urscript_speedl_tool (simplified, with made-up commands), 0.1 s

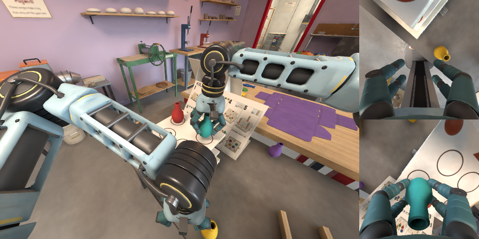R 91 288 308, 0 100 0, -100 0 10, 31, tips 19 -24 130, 19 24 131, -19 23 131, -19 -24 131. L 9 383 83, -1 100 0, 100 1 -10, 55, tips 18 35 131, 19 -36 131, -19 -36 131, -19 36 131. Base. Camera 554, 0 63 77, 100 0 0

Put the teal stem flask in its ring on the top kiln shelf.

right: speedl(in_tool([-0.001, -0.001, 0.043, 0.00, 0.00, 0.00]), a=5)
right: rq_move(217)
right: set_thumb([0.000, 0.000, 0.000])
right: set_index([0.000, 0.000, 0.000])
right: set_middle([0.000, 0.000, 0.000])
right: set_ring([0.000, 0.000, -0.010])
left: speedl(in_tool([0.000, 0.000, 0.000, 0.00, 0.00, 0.00]), a=5)
left: rq_move(129)
left: set_thumb([0.000, 0.000, 0.000])
left: set_index([0.000, 0.000, 0.000])
left: set_middle([0.000, 0.000, 0.000])
left: set_ring([0.000, 0.000, 0.000])
set_base([0.000, 0.000, 0.00])
